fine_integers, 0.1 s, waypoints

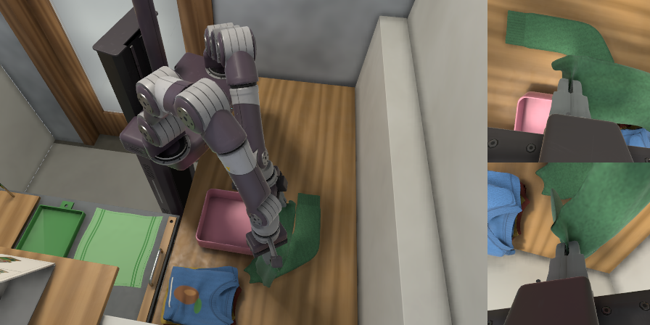R 447 -349 1008, 15 -12 -98, 66 75 1, 3. L 419 -176 1010, 38 8 -92, 24 -97 2, 3. Base. Camera 525 -672 1957, -23 51 -83, 91 40 -1
44701,-34854,100766,10370,27701,-887,316,41865,-17622,100971,-30269,-3686,-6171,326,0,0,0

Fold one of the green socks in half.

41243,-35740,100966,10488,28058,-784,54,38406,-18431,101127,-30187,-3667,-6234,42,-6,1,2
